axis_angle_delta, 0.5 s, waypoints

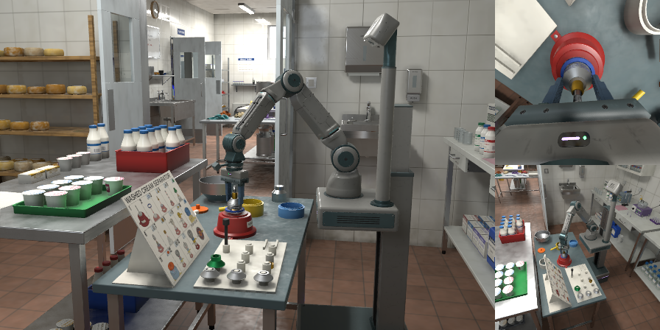R 494 206 132, -1 -1 -100, 79 -62 0, 56. Base. Camera 229 2030 609, 11 -98 -18, -99 -12 0

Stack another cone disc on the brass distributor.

position: 0.0 0.0 0.0; gripper: 7.4
